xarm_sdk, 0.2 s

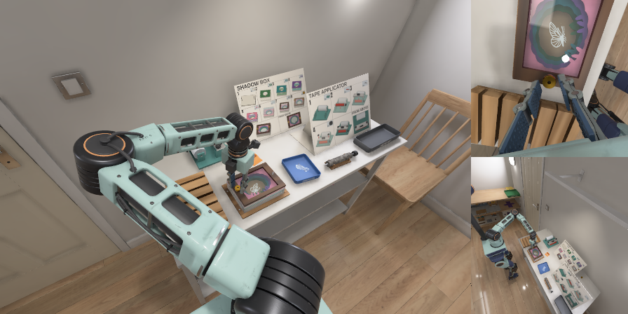R 427 -151 94, 0 0 -100, -89 -46 0, 35. Base. Head -29 46. Camera -9 97 766, 61 -33 -72, -48 -88 0
arm.set_servo_cartesian([427.4, -151.0, 93.9, 179.8, 0.2, -62.8])
arm.set_gripper_position(216)
base.move(0.0, 0.0, 0.0)
head.move(-28.6, 45.8)

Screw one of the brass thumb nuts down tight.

arm.set_servo_cartesian([426.6, -150.8, 94.0, 180.1, 0.4, -35.3])
base.move(-0.1, 0.1, 0.0)
